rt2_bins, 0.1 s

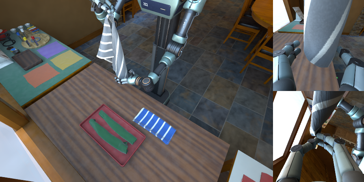R 472 -57 1431, 20 92 -35, -90 3 -44, 0, tips 0 -4 143, 12 3 145, -12 5 146. L 491 -1 1023, -3 -96 -27, -100 3 0, 99, tips 0 59 145, 12 -58 147, -12 -58 147. Base. Camera 981 510 1724, -49 -38 -78, -61 79 0

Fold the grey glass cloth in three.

0 128 128 128 128 128 128 255 128 128 128 128 128 128 128 128 128 128 128 128 128 128 128 53 128 128 128 128 128 128 128 128 128 128 128 128
